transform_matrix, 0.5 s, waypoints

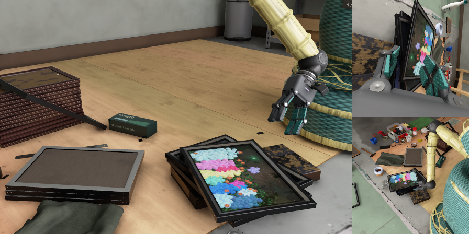R 560 43 181, 75 16 -65, 64 -41 64, 60. Camera 1425 572 593, -60 -71 -38, -76 65 0
matrix: 0.167 0.643 0.748 0.560 0.896 -0.415 0.156 0.043 0.411 0.644 -0.646 0.181; gripper: 0.060

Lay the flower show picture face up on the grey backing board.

matrix: 0.172 0.558 0.812 0.586 0.935 -0.352 0.044 0.159 0.310 0.752 -0.582 0.178; gripper: 0.056
